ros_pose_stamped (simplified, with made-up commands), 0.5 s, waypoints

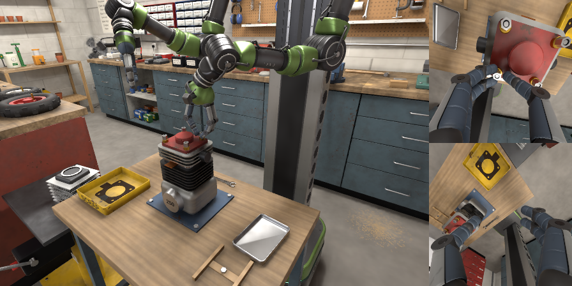R 535 -335 385, 0 0 -100, -59 -81 0, 70, tips 0 -45 145, 12 43 147, -12 43 146. L 511 -66 254, 8 1 -100, 16 -99 0, 8, tips 0 12 145, 12 -14 147, -12 -12 145. Base. Camera 1027 395 549, -70 -56 -44, -61 79 -4
right_pose: {position: {x: 0.5346, y: -0.3346, z: 0.3847}, orientation: {x: -0.950, y: 0.312, z: -0.001, w: 0.001}}
right_gripper: {position: 0.0702}
right_thumb: {thumb_x: 0.0000, thumb_y: -0.0447, thumb_z: 0.1453}
right_index: {index_x: 0.0115, index_y: 0.0428, index_z: 0.1468}
right_middle: {middle_x: -0.0115, middle_y: 0.0426, middle_z: 0.1465}
left_pose: {position: {x: 0.5114, y: -0.0665, z: 0.2535}, orientation: {x: -0.996, y: -0.079, z: -0.042, w: 0.003}}
left_gripper: {position: 0.0081}
left_thumb: {thumb_x: 0.0000, thumb_y: 0.0125, thumb_z: 0.1446}
left_index: {index_x: 0.0115, index_y: -0.0136, index_z: 0.1471}
left_middle: {middle_x: -0.0115, middle_y: -0.0119, middle_z: 0.1451}
base: {forward: 0.0000, left: 0.0000, turn_left: 0.000}

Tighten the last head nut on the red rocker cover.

right_pose: {position: {x: 0.5349, y: -0.3345, z: 0.3846}, orientation: {x: -0.950, y: 0.312, z: -0.001, w: 0.001}}
right_gripper: {position: 0.0704}
right_thumb: {thumb_x: 0.0000, thumb_y: -0.0448, thumb_z: 0.1453}
right_index: {index_x: 0.0115, index_y: 0.0431, index_z: 0.1469}
right_middle: {middle_x: -0.0115, middle_y: 0.0429, middle_z: 0.1465}
left_pose: {position: {x: 0.5122, y: -0.0661, z: 0.2540}, orientation: {x: -0.996, y: -0.083, z: -0.041, w: 0.003}}
left_gripper: {position: 0.0210}
left_thumb: {thumb_x: 0.0000, thumb_y: 0.0203, thumb_z: 0.1456}
left_index: {index_x: 0.0115, index_y: -0.0188, index_z: 0.1464}
left_middle: {middle_x: -0.0115, middle_y: -0.0189, middle_z: 0.1462}
base: {forward: -0.0001, left: 0.0000, turn_left: 0.000}
